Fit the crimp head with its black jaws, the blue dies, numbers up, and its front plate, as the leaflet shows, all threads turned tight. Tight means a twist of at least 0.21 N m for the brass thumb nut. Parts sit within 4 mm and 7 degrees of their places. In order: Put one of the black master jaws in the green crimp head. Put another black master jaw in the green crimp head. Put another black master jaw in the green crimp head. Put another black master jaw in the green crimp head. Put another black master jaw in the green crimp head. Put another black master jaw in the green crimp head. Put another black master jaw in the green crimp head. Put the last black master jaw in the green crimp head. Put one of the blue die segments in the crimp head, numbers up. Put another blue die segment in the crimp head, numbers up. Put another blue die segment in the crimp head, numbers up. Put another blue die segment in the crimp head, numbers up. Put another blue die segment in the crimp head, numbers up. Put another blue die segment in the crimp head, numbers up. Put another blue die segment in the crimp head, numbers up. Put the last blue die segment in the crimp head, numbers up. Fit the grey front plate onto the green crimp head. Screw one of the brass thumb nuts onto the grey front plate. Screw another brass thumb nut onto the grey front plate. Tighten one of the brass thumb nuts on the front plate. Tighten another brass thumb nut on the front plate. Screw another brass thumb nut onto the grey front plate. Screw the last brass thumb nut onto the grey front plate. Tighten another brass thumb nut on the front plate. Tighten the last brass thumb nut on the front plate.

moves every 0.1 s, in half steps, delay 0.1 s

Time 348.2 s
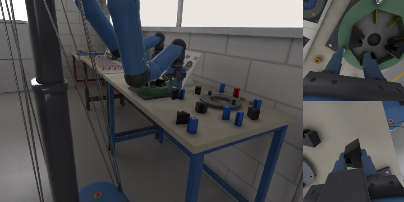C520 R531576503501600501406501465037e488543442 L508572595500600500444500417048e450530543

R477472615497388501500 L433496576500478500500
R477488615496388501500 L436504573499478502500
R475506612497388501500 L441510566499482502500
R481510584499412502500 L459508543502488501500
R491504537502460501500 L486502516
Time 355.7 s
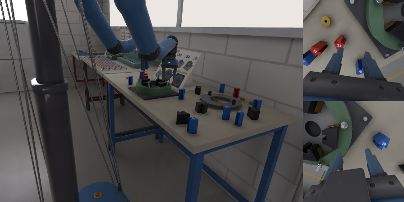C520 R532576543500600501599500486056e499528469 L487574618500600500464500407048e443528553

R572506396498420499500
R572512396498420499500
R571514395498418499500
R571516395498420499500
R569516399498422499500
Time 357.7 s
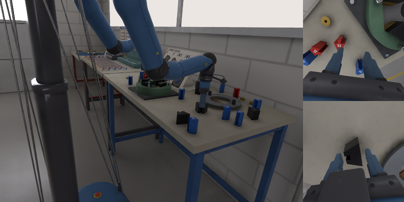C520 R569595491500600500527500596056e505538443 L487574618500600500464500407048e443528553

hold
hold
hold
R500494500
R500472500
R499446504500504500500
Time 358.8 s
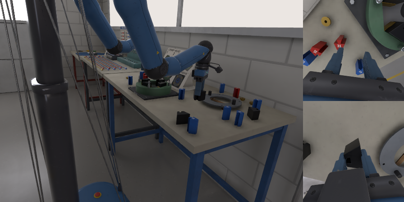C520 R561576500500600500561500579037e504537448 L488574618500600500464500407048e443528553

R428460579500592500500
R428472579502592501500
R428480579502594501500
R426486578500594500500
R425490580500594500500
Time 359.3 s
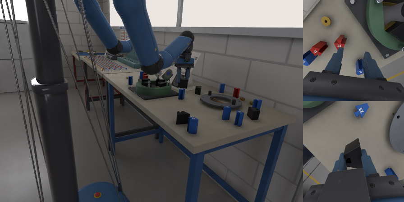C520 R541569522500600500600500502037e498534459 L488574618500600500464500407048e443528553

R424496579502596501500
R425502582502598501500
R425506582500596500500
R425506580500594500500
R426508578503594499500
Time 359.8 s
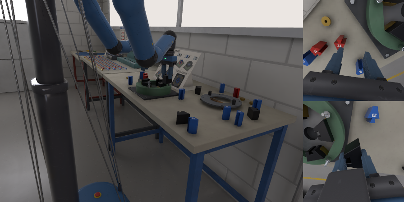C520 R520570544500600499562499422037e492528473 L488574618500600500464500407048e443528553

R439508565503580499500
R455506550502558501500
R472500531502536501500
hold
R500494500500504500500
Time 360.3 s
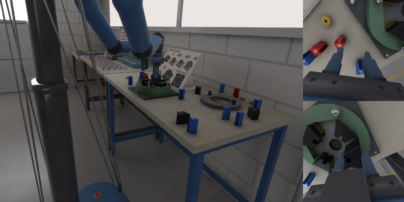C520 R507573558500600500510500401037e488522480 L487574618500600500464500407048e443528553

hold
hold
R499500497
R499506497
R499512497
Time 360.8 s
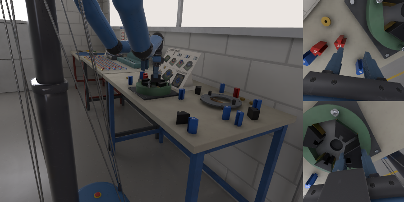C520 R507574558500600500509500400037e488522480 L488574618500600500464500407048e443528553

R499516497
R498520499
R498520499
R500518500
R501516498
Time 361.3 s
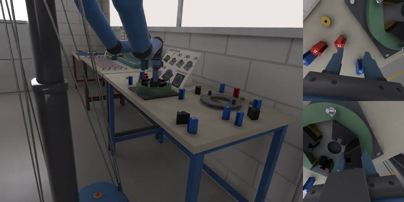C520 R507580558500600500510500400037e488522480 L488574618500600500464500407048e443528553

R498508499
R498500499
hold
hold
R501496498
R501508498
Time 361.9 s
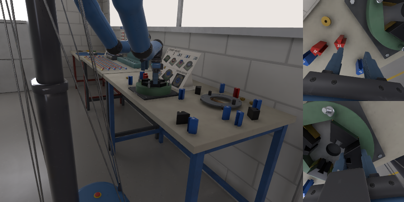C520 R507583558500600500510500400037e488522480 L488574618500600500464500407048e443528553

R498520499
R498518499
R500514500500500500511
R501508498
hold
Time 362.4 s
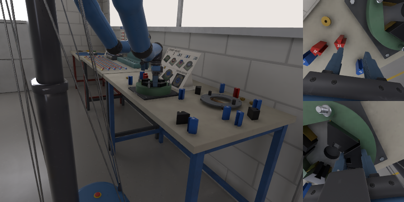C520 R507588558500600500509500400037e488522480 L488574618500600500464500407048e443528553

hold
R499498497
R498482499
R501464496
R511456481500504500500
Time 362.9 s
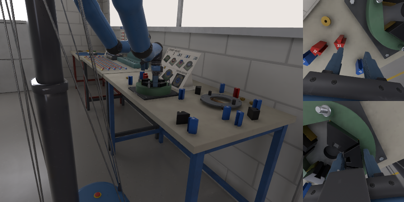C520 R507585558500600500510500400048e488523480 L487574618500600500464500407048e443528553

R520460460500510500500 L499498496500502500508
R534466438500516500500 L508496477500510500500
R547472419500522500500 L516496455500522500500
R557478405500526500500 L524498432500534500500
R560484396498528499500 L531498411500544500500
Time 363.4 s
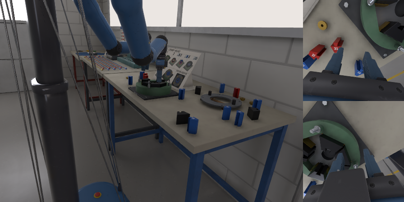C520 R516575542500600501495501400048e491533466 L490574611500600500453500412055e443531547

R562488390498530499500 L537498394500554500500
R562492390500530500500 L540498385500560500500
R563498393500530500500 L541500383500560500500
R563500393503530499500 L541502383498560499500
R563502393503530497500 L542504381497562501500
